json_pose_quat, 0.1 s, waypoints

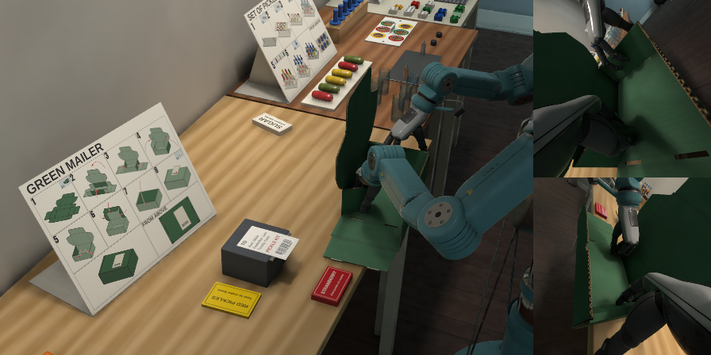R 418 -80 902, -6 -8 -100, 66 75 -9, 80, tips 15 -12 123, 22 71 126, 4 95 125. L 466 122 869, 16 9 -98, -49 87 0, 0, tips 18 -38 124, 20 -50 124, 4 -48 122. Base. Camera 69 1526 1912, 35 -75 -55, -91 -42 0
{"right": {"position": [0.418, -0.080, 0.902], "rotation": [0.012, -0.353, -0.935, 0.046], "gripper": 0.080, "thumb": [0.015, -0.012, 0.123], "index": [0.022, 0.071, 0.126], "middle": [0.004, 0.095, 0.125]}, "left": {"position": [0.466, 0.122, 0.869], "rotation": [0.089, -0.254, 0.963, 0.023], "gripper": 0.000, "thumb": [0.018, -0.038, 0.124], "index": [0.020, -0.050, 0.124], "middle": [0.004, -0.048, 0.122]}, "base": [0.000, 0.000, 0.000]}

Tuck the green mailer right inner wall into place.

{"right": {"position": [0.426, -0.084, 0.896], "rotation": [-0.005, -0.283, -0.958, 0.047], "gripper": 0.032, "thumb": [0.016, 0.025, 0.127], "index": [0.021, 0.056, 0.121], "middle": [0.004, 0.082, 0.124]}, "left": {"position": [0.464, 0.122, 0.863], "rotation": [0.087, -0.249, 0.964, 0.024], "thumb": [0.024, -0.064, 0.113], "index": [0.019, -0.031, 0.113], "middle": [0.005, -0.043, 0.119]}}
